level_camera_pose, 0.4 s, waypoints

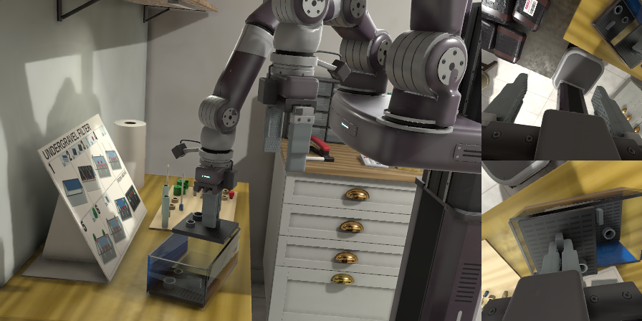R -26 394 910, 0 100 -1, -30 -1 -95, 8. L 83 186 710, 1 100 1, -27 0 96, 94. Base. Camera 519, 3 28 96, 100 -9 0
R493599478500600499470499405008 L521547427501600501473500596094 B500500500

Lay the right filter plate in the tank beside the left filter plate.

R493600479480598507470501405000 L521547427501600500473500596094
